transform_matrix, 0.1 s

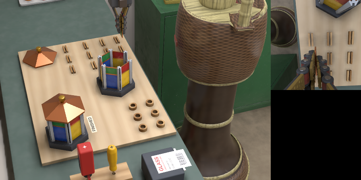R 451 35 1074, 0 -1 -100, 98 20 0, 2. Base. Camera 564 1667 2111, -8 -76 -65, -99 11 0
matrix: -0.200 0.980 0.003 0.451 0.980 0.200 -0.011 0.035 -0.011 0.001 -1.000 1.074; gripper: 0.002
base: 0.000 0.000 0.000

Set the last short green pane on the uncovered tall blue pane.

matrix: -0.200 0.980 0.000 0.448 0.980 0.200 0.002 0.084 0.002 0.000 -1.000 1.089; gripper: 0.000
